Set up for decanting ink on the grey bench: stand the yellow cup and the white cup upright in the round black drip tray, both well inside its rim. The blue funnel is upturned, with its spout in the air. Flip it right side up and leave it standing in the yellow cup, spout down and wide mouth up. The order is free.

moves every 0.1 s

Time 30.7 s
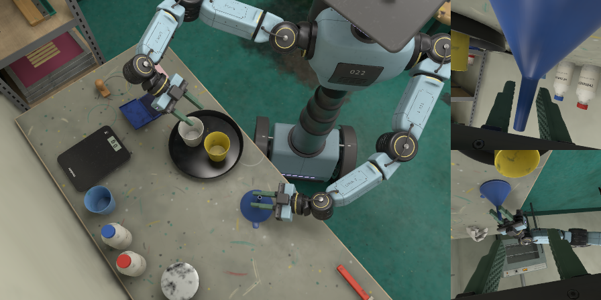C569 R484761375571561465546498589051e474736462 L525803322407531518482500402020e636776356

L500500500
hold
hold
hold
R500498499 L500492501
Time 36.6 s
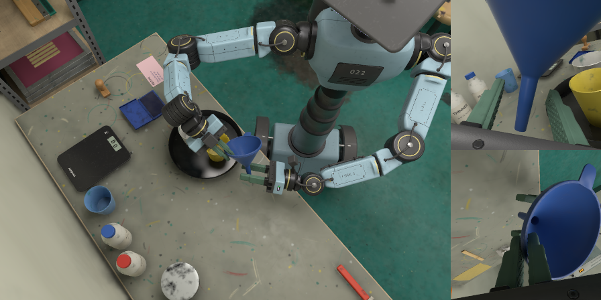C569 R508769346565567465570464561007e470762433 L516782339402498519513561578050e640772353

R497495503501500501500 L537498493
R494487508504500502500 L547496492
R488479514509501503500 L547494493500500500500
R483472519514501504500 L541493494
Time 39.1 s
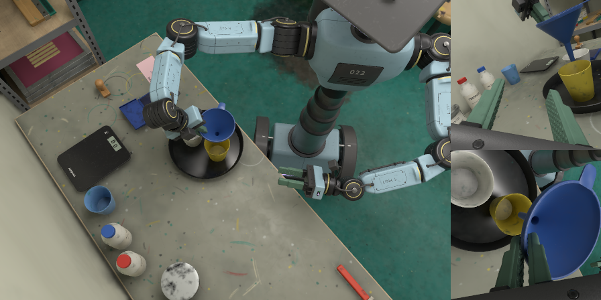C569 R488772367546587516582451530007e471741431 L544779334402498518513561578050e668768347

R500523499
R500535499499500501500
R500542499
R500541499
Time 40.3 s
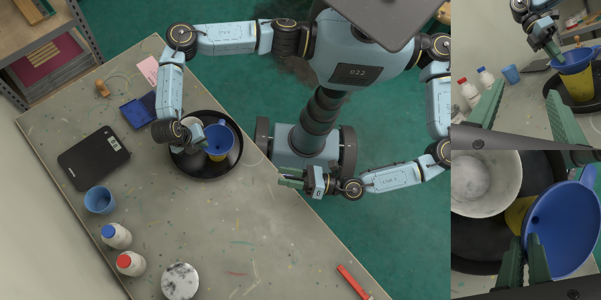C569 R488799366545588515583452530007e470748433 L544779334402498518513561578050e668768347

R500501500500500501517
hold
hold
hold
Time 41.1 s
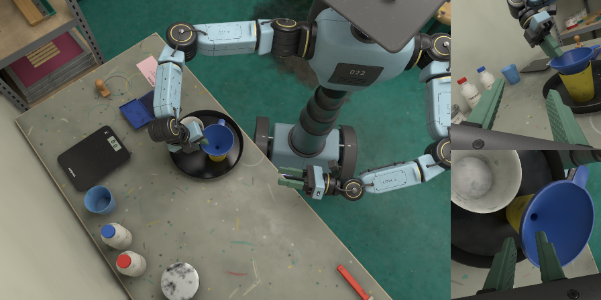C569 R485794366544588515583453530024e470747432 L544779334402498518513561578050e668768347

R491466497500500500516e502487494
R491457496
R492455497500500500535
R494462498
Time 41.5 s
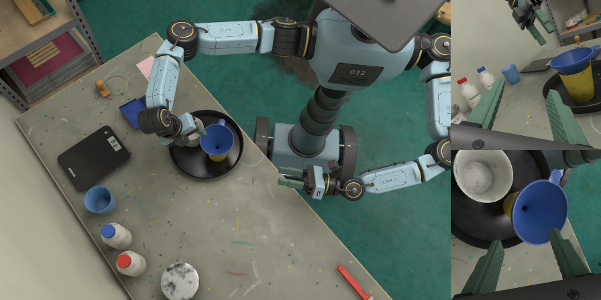C569 R482776364544588514583453530062e471742429 L544779334402498518513561578050e668768347

R496473499
R498487500
hold
hold
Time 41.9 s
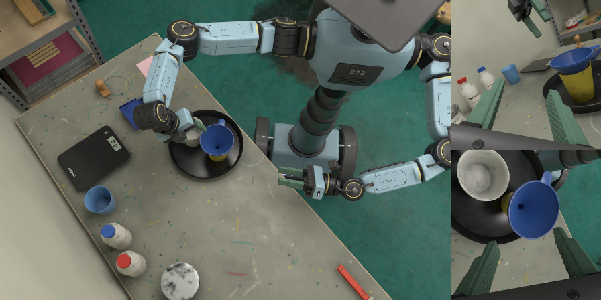C569 R481771364544588515583453530065e472739428 L544779334402498518513561578050e668768347

hold
hold
hold
hold
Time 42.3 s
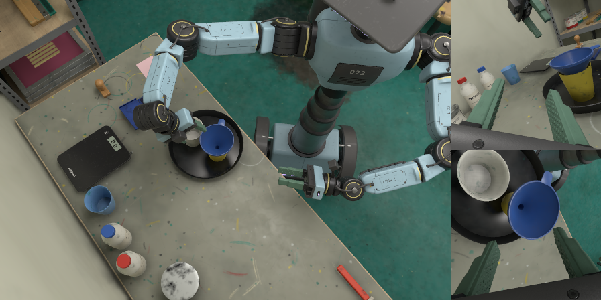C569 R481771364544588515583453530065e472740428 L544779334402498518513561578050e668768347

hold
hold
hold
hold
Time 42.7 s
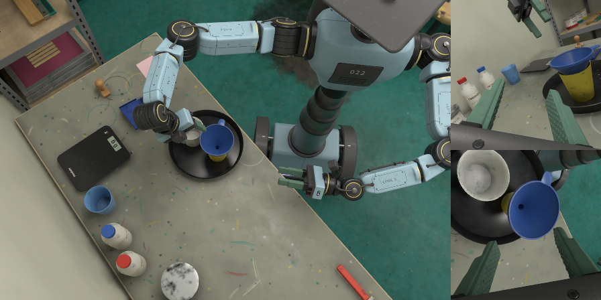C569 R481771364544588515583453530065e472740428 L544779334402498518513561578050e668768347

done
